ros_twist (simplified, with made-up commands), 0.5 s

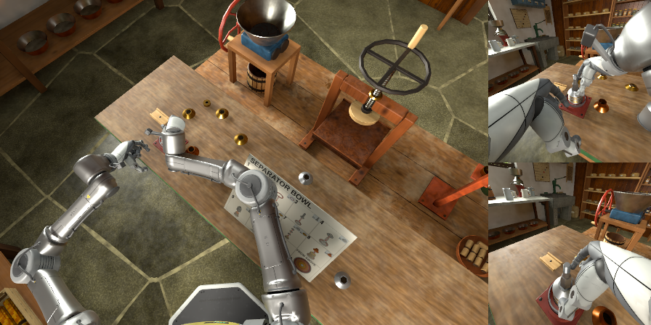R 832 150 100, 16 47 -87, 93 -36 -2, 42, tips 12 10 131, 16 90 131, 7 46 77, -11 44 68. L 700 214 131, 0 -50 -86, -100 0 0, 42, tips 12 -11 131, 16 -91 132, 7 -47 80, -11 -43 71. Base. Camera 198 -123 1155, 41 -3 -91, -7 -100 0

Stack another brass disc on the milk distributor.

right_twist: {linear: {x: -0.043, y: -0.169, z: 0.132}, angular: {x: -0.20, y: 0.08, z: 0.37}}
right_gripper: {position: 0.036}
right_thumb: {thumb_x: 0.003, thumb_y: 0.014, thumb_z: -0.007}
right_index: {index_x: 0.001, index_y: -0.010, index_z: -0.003}
right_middle: {middle_x: 0.000, middle_y: 0.001, middle_z: 0.000}
right_ring: {ring_x: 0.000, ring_y: -0.001, ring_z: 0.004}
left_twist: {linear: {x: 0.044, y: -0.104, z: -0.018}, angular: {x: 0.00, y: 0.00, z: 0.00}}
left_gripper: {position: 0.036}
left_thumb: {thumb_x: 0.001, thumb_y: -0.015, thumb_z: -0.002}
left_index: {index_x: 0.001, index_y: 0.014, index_z: -0.001}
left_middle: {middle_x: 0.000, middle_y: 0.000, middle_z: -0.002}
left_ring: {ring_x: 0.000, ring_y: -0.001, ring_z: -0.002}
cmd_vel: {linear: {x: 0.000, y: 0.000}, angular: {z: 0.000}}
